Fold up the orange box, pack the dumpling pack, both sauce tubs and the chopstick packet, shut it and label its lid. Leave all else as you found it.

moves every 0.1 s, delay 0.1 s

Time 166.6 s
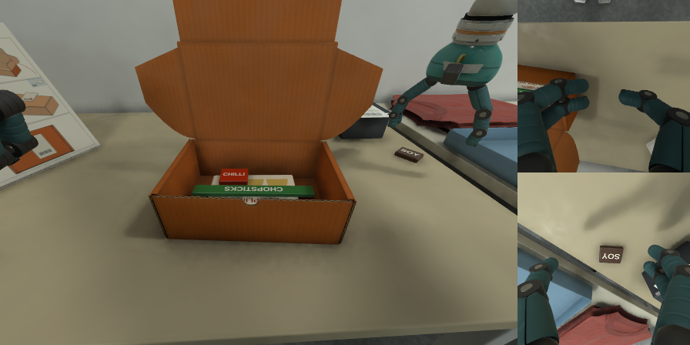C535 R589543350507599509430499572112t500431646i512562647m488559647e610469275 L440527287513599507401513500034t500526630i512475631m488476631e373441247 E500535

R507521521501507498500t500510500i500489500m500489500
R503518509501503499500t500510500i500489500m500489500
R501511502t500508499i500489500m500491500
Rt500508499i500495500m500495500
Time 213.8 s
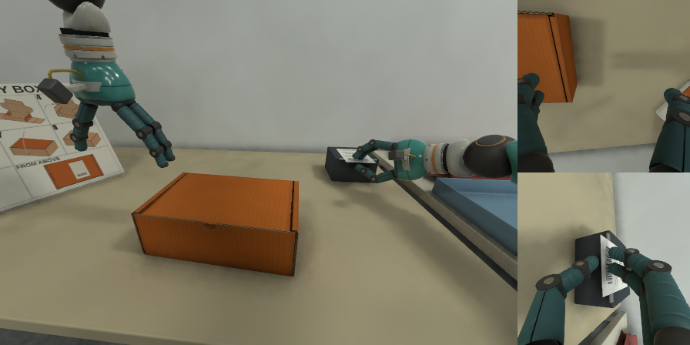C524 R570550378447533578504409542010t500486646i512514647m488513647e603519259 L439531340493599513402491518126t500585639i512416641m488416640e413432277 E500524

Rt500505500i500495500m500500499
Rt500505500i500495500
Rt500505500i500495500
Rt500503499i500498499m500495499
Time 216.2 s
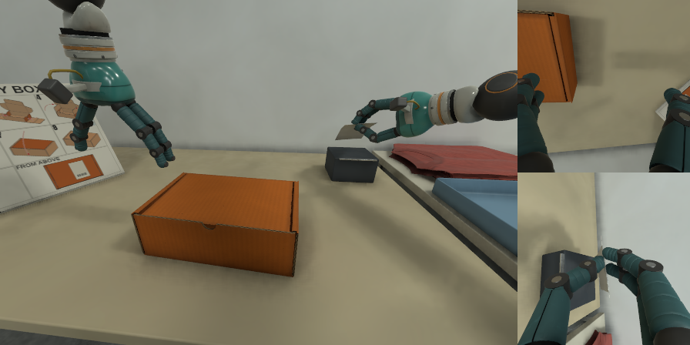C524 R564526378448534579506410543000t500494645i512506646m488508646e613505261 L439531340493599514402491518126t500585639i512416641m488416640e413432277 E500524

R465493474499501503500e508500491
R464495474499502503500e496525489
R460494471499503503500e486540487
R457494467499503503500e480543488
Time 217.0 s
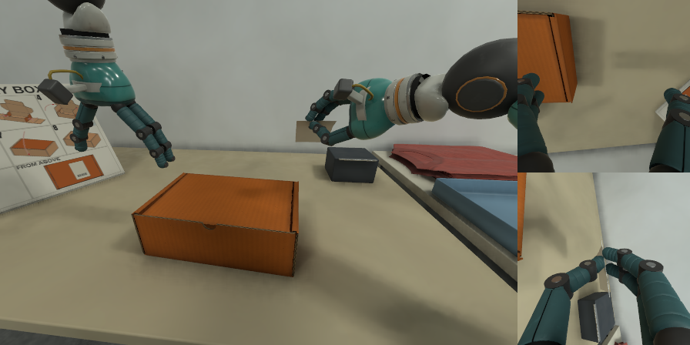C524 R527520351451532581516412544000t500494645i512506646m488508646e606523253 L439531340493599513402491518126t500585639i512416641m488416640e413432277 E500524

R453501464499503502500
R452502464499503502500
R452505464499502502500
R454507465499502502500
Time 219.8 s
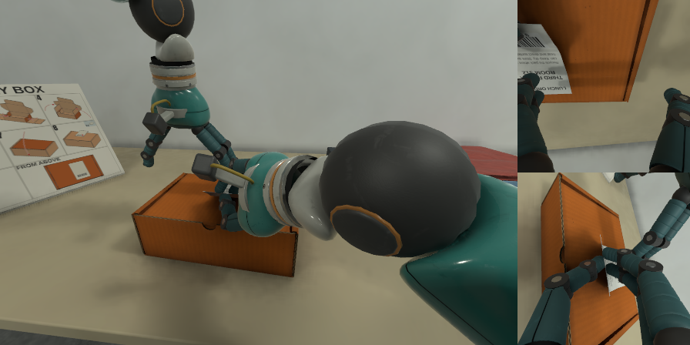C524 R490542319449545573522424561000t500494645i512506646m488509646e575547238 L470539340495598520402491518126t500585639i512416641m488416640e429439285 E500524

R500500500
hold
hold
hold
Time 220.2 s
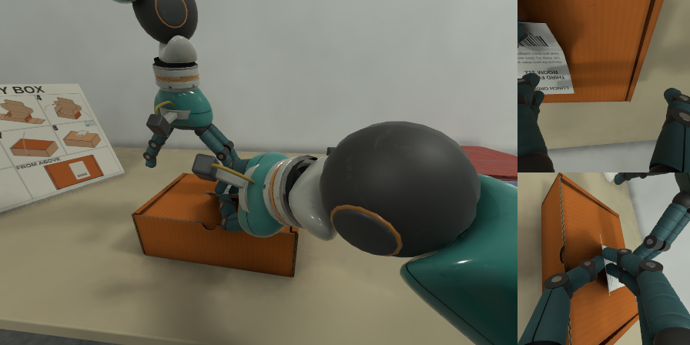C524 R490542319449545573522424561000t500494645i512506646m488509646e575547238 L470539340495598521402491517126t500585639i512416641m488416640e430439285 E500524

L499499500
hold
hold
hold
L500504500
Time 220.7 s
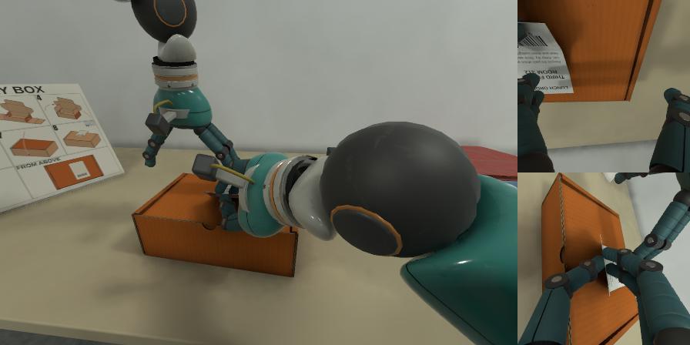C524 R490542319449545573522424561000t500494645i512506646m488509646e575547238 L470539340495598521402491517126t500585639i512416641m488416640e429438285 E500524

L500509500
L500512500
L500513500
L500512500
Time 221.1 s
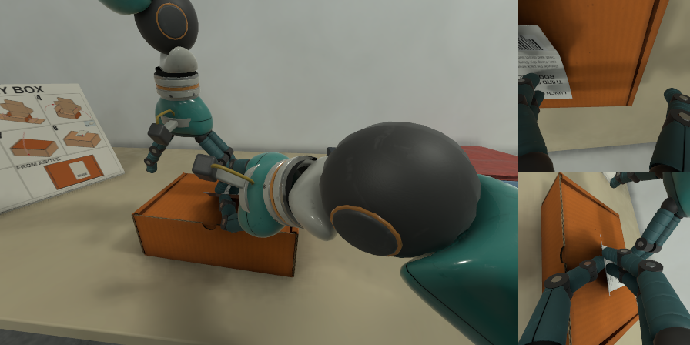C524 R490542319449545573522424561000t500494645i512506646m488509646e575547238 L470542340495598521402491517126t500585639i512416641m488416640e430440286 E500524

L500511500
L500511499i500502501
L500510498
R499497499500499501500 L501509498i500505502
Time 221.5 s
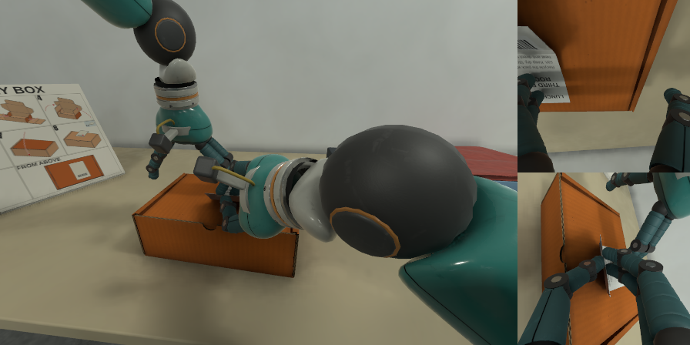C524 R490542319449545573521424562000t500494645i512506646m488508646e575547238 L470545341497598521402494517126t500585639i512412638m488416640e429443286 E500524

R499497499 Li500506503
Li500508504
Li500509505
Rt500507497i500493497m500497499 Li500510506
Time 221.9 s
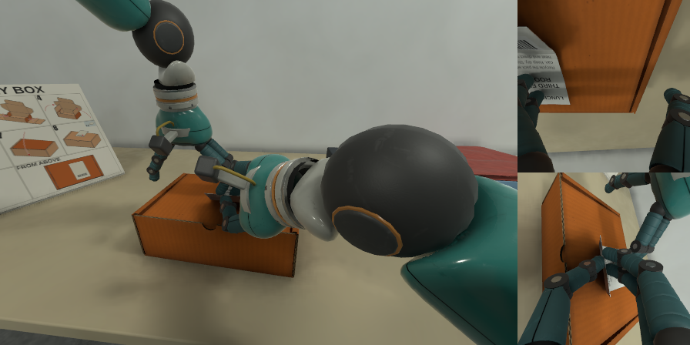C524 R490542319449545573522425562000t500494645i512506646m488507646e576547238 L470546341499598521402495518126t500585639i512411637m488416640e429443287 E500524

R499497500t500502499i500497499m500499500 Li500510506
R499496500t500499500i500501500m500501500 Li500511506
R500495501t500498500i500502500m500502500 Li500512506
R499494501t500498499i500504500m500504500 Li500512507
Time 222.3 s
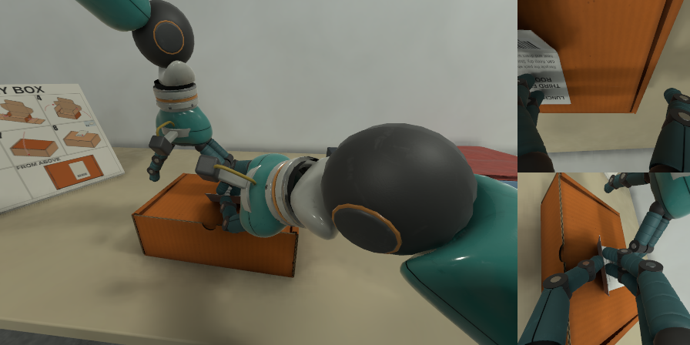C524 R490542319449545573522425562000t500491646i512507647m488508646e576547239 L470546340499598521402495518126t500585639i512412638m488416640e429443286 E500524

R499494501t500497499i500505500m500505500 Li500513507
R499495501t500488499i500513500m500513500 Li500513507
R499495501t500483498i500515500m500514500 Li500514507
R499495501500500500500t500483498i500513500 Li500514507
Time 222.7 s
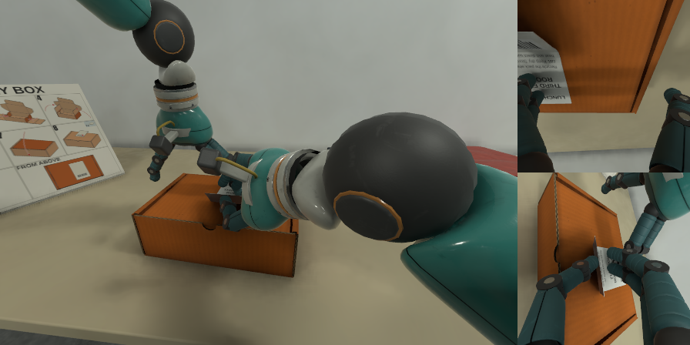C524 R490541320449545573522424562015t500483646i512514646m488516646e576546240 L470546340499598521402495518126t500585639i512413639m488416640e429443287 E500524

R499496501t500487498 Li500515507
Rt500492499
Rt500496500 Li500515507
R499498499t500499501 Li500516507
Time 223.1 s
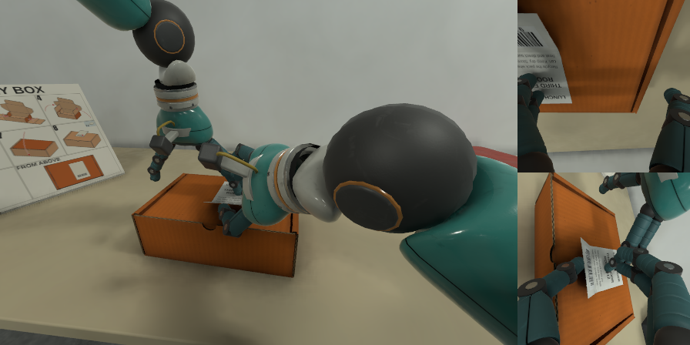C524 R491540321449545573521424562040t500467644i512525646m488524646e576546241 L470546340499598521402495518126t500585639i512413639m488416640e429443287 E500524

Rt500501501
Rt500503501 Li500516507
Rt500504501 Li500517507
Rt500504501
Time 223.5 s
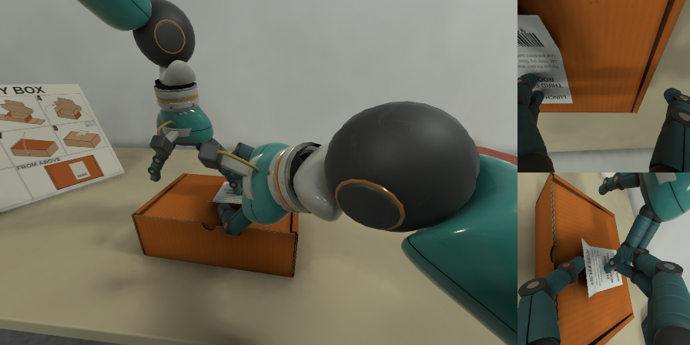C524 R491540321449545573521424562038t500469645i512525646m488524646e576546241 L471546340499598521402495518126t500585639i512414639m488416640e429443287 E500524

Rt500504501
R499500499 Li500517508
R499500497t500503500
R500499494t500502500 Li500518508
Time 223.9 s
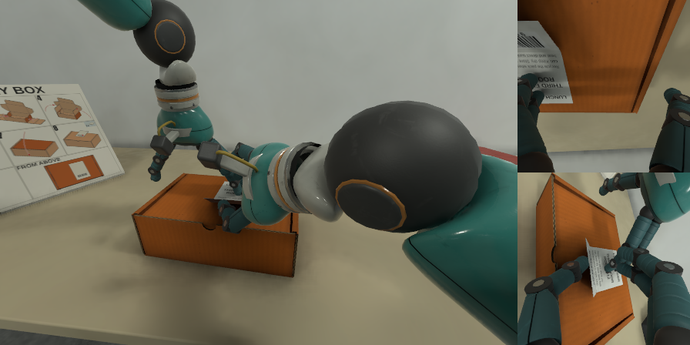C524 R490540320449545573521424562034t500473646i512525646m488524646e576546241 L471546340499598521402495518126t500585639i512414639m488416640e429443287 E500524

R500498492
R501497488t500503499e504501496
R502497484 Li500519508
R503497482
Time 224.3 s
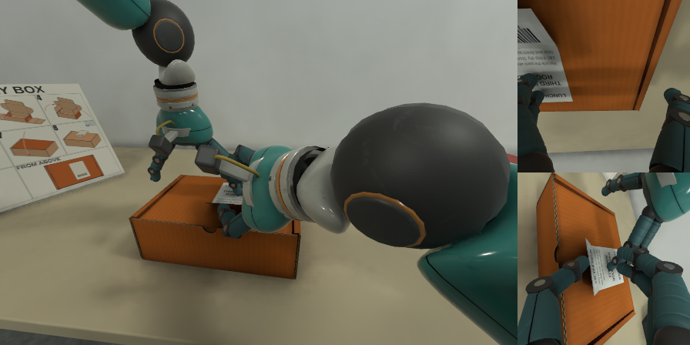C524 R491539317449545573521424561035t500473647i512525646m488524646e576546239 L471546340499598520402496519126t500585639i512414639m488416640e429443286 E500524

R504497481t500503498 Li500520508
R505500483t500501499 Li500520508
R504502487t500499500
R503502491
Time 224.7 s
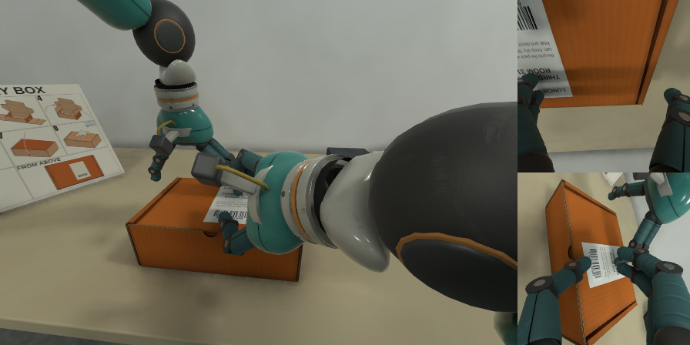C524 R492539309449545573522424562032t500475645i512525646m488524646e578548234 L471545340499598521402495518126t500585639i512415640m488416640e429443287 E500524

hold
Li500520508
hold
R500500501
R502498501t500493500i500507500m500507500 L496505500
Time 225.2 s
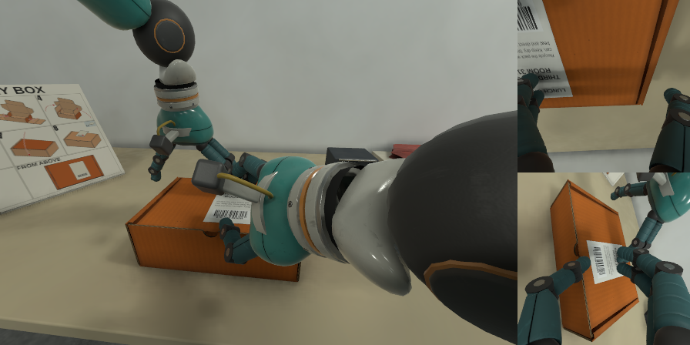C524 R493539307449545573521424562033t500474645i512525646m488524646e579549232 L471545340499598521402496518126t500585639i512415640m488416640e429443287 E500524

R505494500t500484500i500515500m500516500 L496501500500498505500i500520509
R510488502500501500500t500482500i500517500m500518500 L496497495499498505500
R518482507500502500500t500487500 L497496486497497504500
R527481514500504500500m500507500 L496497478496496504500i500512504
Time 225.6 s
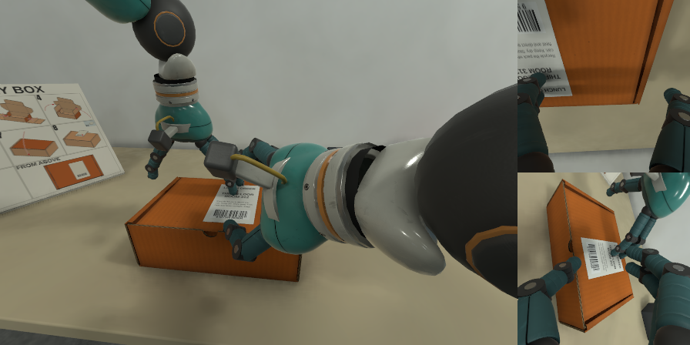C524 R496535308449545573522425562061t500460646i512538647m488539646e580548233 L470544338497598519402494516126t500585639i512424645m488416640e429442286 E500524

R536484520500506500500e520490510 L497501474495496504500i500505502
R542489522500507500500 L498506477495496503500i500499499
R547493522500506500500 L499511486i500495498
R549496519500505500500 L499514493i500493497
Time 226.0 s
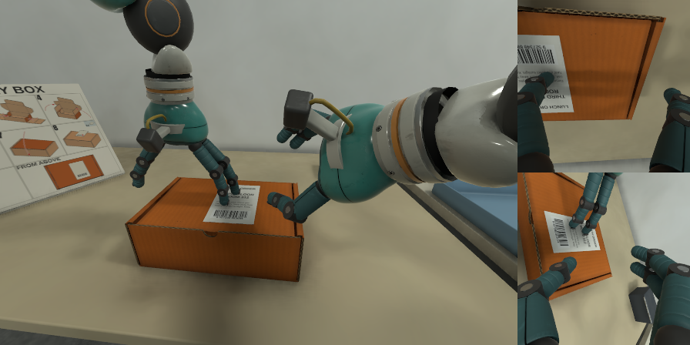C524 R513528316456545578527424559069t500456646i512542646m488543646e588544236 L469544330494599513401493510126t500585639i512429646m488416640e429439285 E500524

R550498516500505500500 L500513495498500502500i500492497
R552498513500504500500 L501510494i500490496
R553496511500503500500 L500502494i500493497
R549494509500502500500e536479486 L500496490i500495498
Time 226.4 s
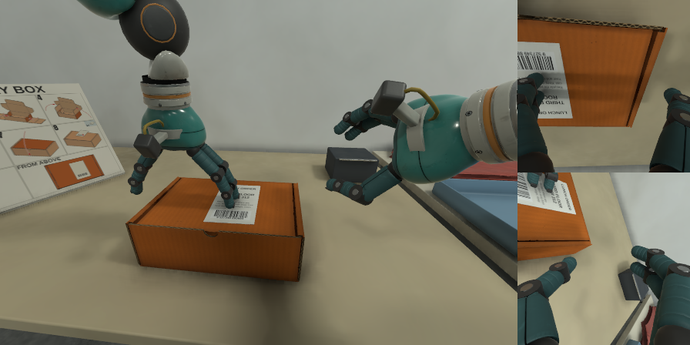C524 R535527322461545580531424558069t500456646i512542646m488543646e602539232 L469545328496599511401495510126t500585639i512418642m488416640e427440285 E500524

R541494506 L499496487i500497499
R529496504500501500500 L498501486
R513500502 L498508491i500500499
R503501501 L500510496i500501500
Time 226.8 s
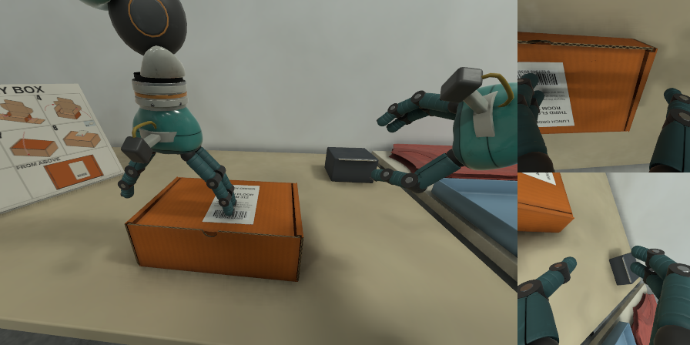C524 R550525325462545581532425557069t500456646i512542646m488543646e615531227 L468545323493599511401492510126t500585639i512414640m488416640e428436284 E500524

hold
L500504499
L500498502500501502500i500503502
L501494507502501502500
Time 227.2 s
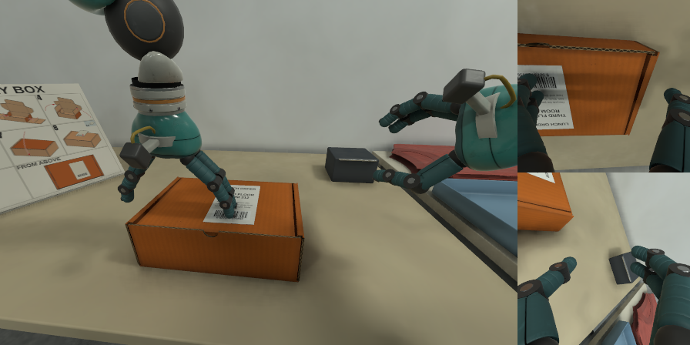C524 R550525325462545581532425557069t500456646i512542646m488543646e615531226 L468546323494599511401493510126t500585639i512414639m488416640e428437284 E500524

L502492515504501501500i500503502
L503494523506501501500i500501501
L503496530507500500500
L504499531507500499500i500499499
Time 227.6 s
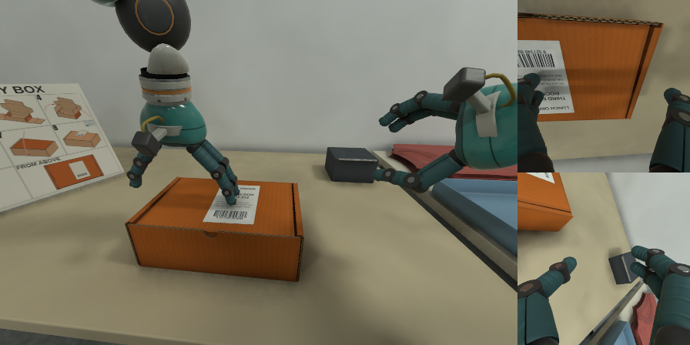C524 R550525325462545581532424557069t500456646i512542646m488543646e615531226 L469543330493598518401491511126t500585639i512416641m488416640e429436284 E500524

L503502525506501499500
L502506517505501500500
L500510508
L500510502
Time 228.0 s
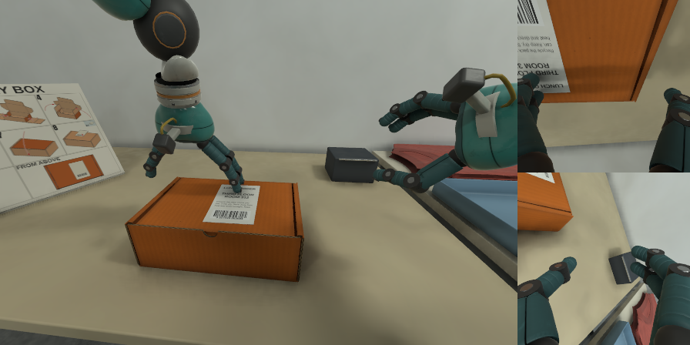C524 R550525325462545581532425557069t500456646i512542646m488543646e615531226 L470544340494596526401491511126t500585639i512415640m488416640e431440286 E500524

L500508500i500501501
L501505501i500502502
L501499503501499502500i500503503
L501495507503499502500i500504503
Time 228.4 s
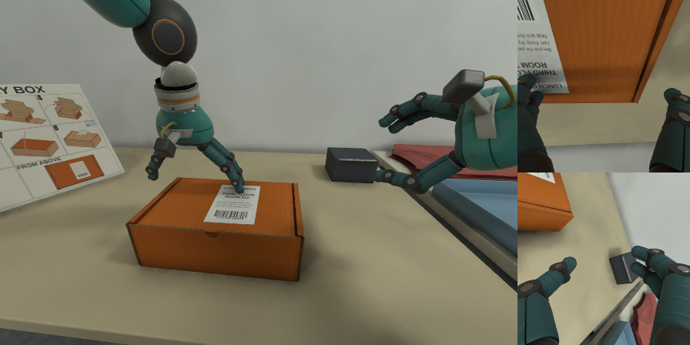C524 R550525325462545581532425557069t500456646i512542646m488543646e615531226 L470545341496597526401493511126t500585639i512413638m488416640e431441286 E500524

L501495510505500501500i500505503
L501500510505500501500i500503501
R500500500 L501506507503500501500i500500499e509502502
L501509503501500500500i500499499e507503502
